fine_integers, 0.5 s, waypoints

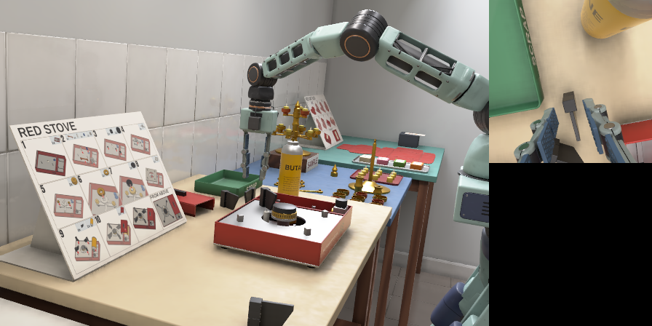R 651 -80 915, 0 1 -100, -100 -9 0, 37. Base. Camera 110 1331 1236, 37 -91 -19, -92 -39 8
65097,-8035,91467,-23101,21202,160,3710,0,0,0

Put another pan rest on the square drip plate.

65190,-7968,90034,-23018,21248,57,2910,-3,-35,0
